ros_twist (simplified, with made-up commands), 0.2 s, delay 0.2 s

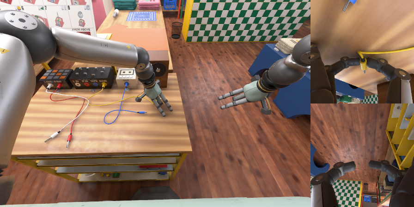R 503 -417 100, 31 -12 -94, 1 99 -12, 25, tips 0 -22 128, 23 102 129, 0 20 131, -23 102 129. L 591 -21 3, 7 -23 -97, 82 57 -7, 9, tips 0 16 128, 23 -95 136, 0 -11 129, -23 -97 134. Base. Camera 132 -4 542, 64 -1 -77, -2 -100 0

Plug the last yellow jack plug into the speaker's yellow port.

right_twist: {linear: {x: 0.000, y: 0.000, z: 0.000}, angular: {x: 0.00, y: 0.00, z: 0.00}}
right_gripper: {position: 0.025}
right_thumb: {thumb_x: 0.000, thumb_y: 0.000, thumb_z: 0.000}
right_index: {index_x: 0.000, index_y: 0.000, index_z: 0.000}
right_middle: {middle_x: 0.000, middle_y: 0.000, middle_z: 0.000}
right_ring: {ring_x: 0.000, ring_y: 0.000, ring_z: 0.000}
left_twist: {linear: {x: 0.000, y: -0.003, z: 0.056}, angular: {x: 0.00, y: 0.00, z: 0.00}}
left_gripper: {position: 0.000}
left_thumb: {thumb_x: 0.000, thumb_y: 0.000, thumb_z: 0.000}
left_index: {index_x: 0.000, index_y: 0.000, index_z: 0.000}
left_middle: {middle_x: 0.000, middle_y: 0.006, middle_z: 0.000}
left_ring: {ring_x: 0.000, ring_y: 0.019, ring_z: 0.009}
cmd_vel: {linear: {x: 0.000, y: 0.000}, angular: {z: 0.00}}
